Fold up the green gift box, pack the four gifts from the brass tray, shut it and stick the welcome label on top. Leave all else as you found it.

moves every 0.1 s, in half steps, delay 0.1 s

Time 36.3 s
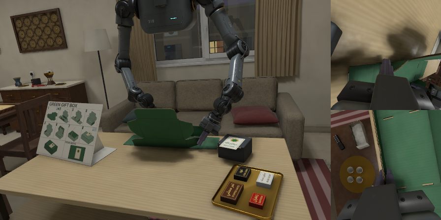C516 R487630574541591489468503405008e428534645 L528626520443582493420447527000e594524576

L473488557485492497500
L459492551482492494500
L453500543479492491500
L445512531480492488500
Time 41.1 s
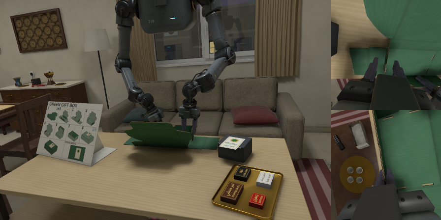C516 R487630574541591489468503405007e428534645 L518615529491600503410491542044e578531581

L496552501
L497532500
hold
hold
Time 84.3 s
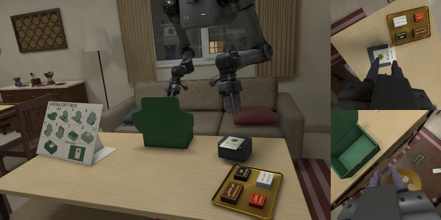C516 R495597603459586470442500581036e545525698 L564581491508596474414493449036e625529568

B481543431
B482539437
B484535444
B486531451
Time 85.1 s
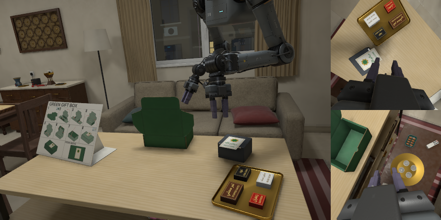C516 R521597608451586486473500596036e599525680 L547580479499596473402493482036e630529531

hold
hold
hold
hold
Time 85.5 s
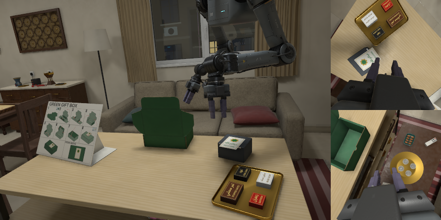C516 R523597609451586487476500597036e603525679 L546580480498596473401493484036e630529529

hold
R500502500
R500510500e500510500 L500510500e500510500
R500522500e500524500 L500524500e500524500
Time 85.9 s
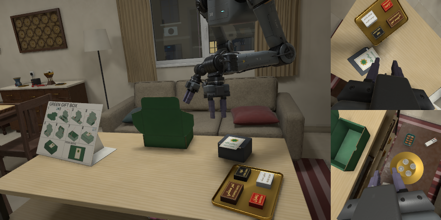C516 R522597609451586487476500597036e603525679 L546580480498596473401493484036e630529529

R500536500e500536500 L500538500e500536500
R500546500e500540500 L500546500e498540501
R500550500e499542498 L500550500e500542503
R500546500e500542500 L500546500e498542501
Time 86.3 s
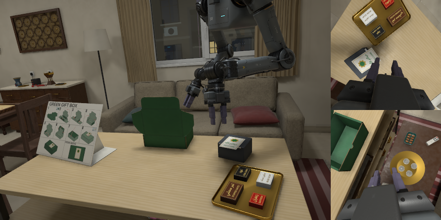C516 R522605609451586487476500597036e603532679 L546589480498596473401493484036e630536530

R500540500e500542500 L500540500e500542500
R500540500e500540500 L500538500e500540500
R500540500e500540500 L500540500e500540500
R498540501e500540500 L500540500e500540500
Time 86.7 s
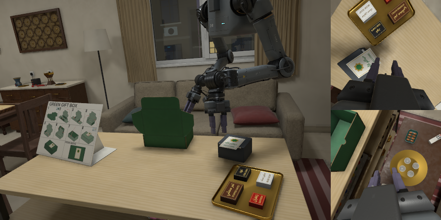C516 R522614609451586487476500597036e603542679 L546598479498596473401493484036e630546530

R500538500e500540500 L500538500e500540500
R500532500e501538502 L500532500e502540499
R500520500e501532502 L500520500e502532496
L500506500
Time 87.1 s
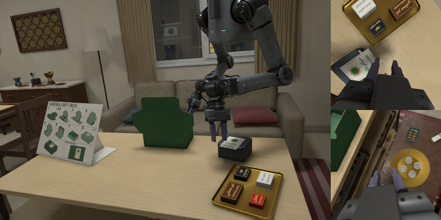C516 R522623609451586487476500597036e603551679 L546607480498596473401493484036e630554530

hold
hold
hold
R500500500
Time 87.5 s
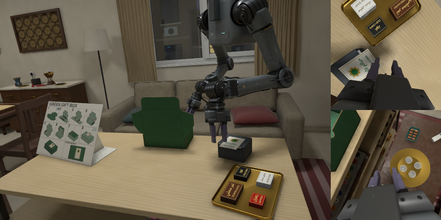C516 R522623609451586487476500597036e603552679 L546607480498596473401493484036e630556529

L510502484501486502540
L530506448504454505540
L546512419507428505540
L553520408510420499540
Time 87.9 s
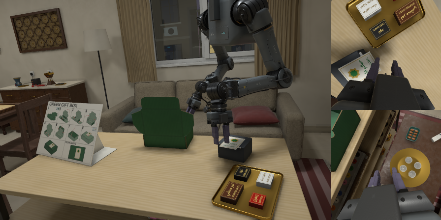C516 R522623609451586487476500597036e603552679 L550608472502597475408492462040e625558531

L547532413510426494539
L536544428509440492500
L525542452506458495500
L513524481502480496500
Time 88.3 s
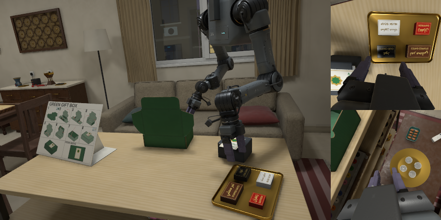C516 R522623609451586487476500597036e603552679 L559615456514598486436498423086e615559525

hold
L500500500
hold
L502514499500498500500
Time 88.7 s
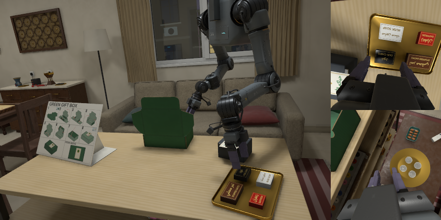C516 R522623609451586487476500597036e603552679 L560618453517598488443500418086e613559523

L510542497500490500500
L512560498500488500500
L507560499
L500546500
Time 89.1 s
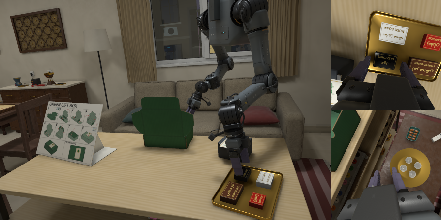C516 R522623609451586487476500597036e603552679 L562626453518598489448501415086e609560525

L500522500
hold
hold
L500500500500500500496
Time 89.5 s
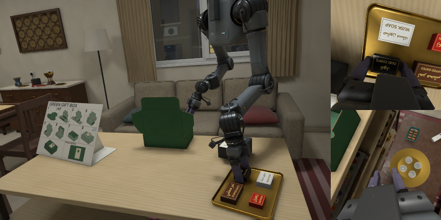C516 R522623609451586487476500597036e603552679 L562632453518598489448500415086e607561526

hold
hold
hold
L500500500500500500496
hold
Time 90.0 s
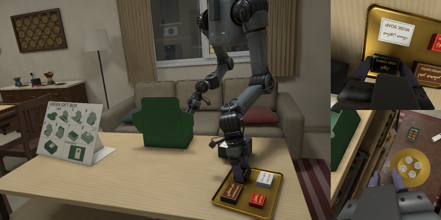C516 R522623609451586487476500597036e603552679 L562632453518598489448500415079e607561526

L500500500500500500496
hold
L500500500500500500496
hold
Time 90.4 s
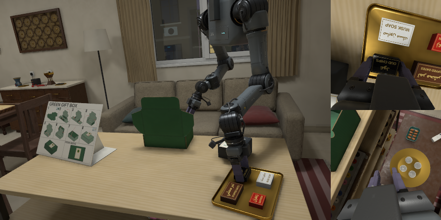C516 R522623609451586487476500597036e603552679 L562632453518598489448500415075e607561526

L500500500500500500496
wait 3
L500500500500500500496
hold
hold
L500452500
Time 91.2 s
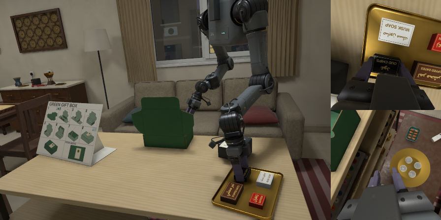C516 R522623609451586487476500597036e603552679 L562632453518598489448500415069e607561526

L498406504498502501500
L494404524498510501500
L484428553500518503500
L475456587498530504500
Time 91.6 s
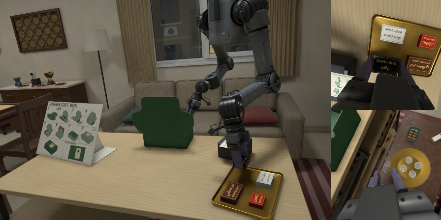C516 R522623609451586487476500597036e603552679 L561617455517598487445499417069e615559524

L468478611495540507500
L468488622495544507500
L466490626498544507500
L466492626501546507500e552480508
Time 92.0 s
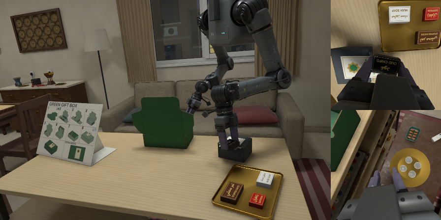C516 R522624609451586487476500597036e603552679 L555610477508598481424494435069e629557529

L470494631504544505500e541482499
L475498634508544503500e528486489
L477500633511544504500e512492487
L473500628510542502500e496498483
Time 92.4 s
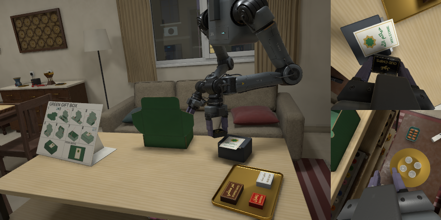C516 R522624609451586487476500597036e603552679 L548609506498598482407492464069e638552526

L468500622508540501500
L449498607506538498500
L429500592502538496500
L408500573495536497500
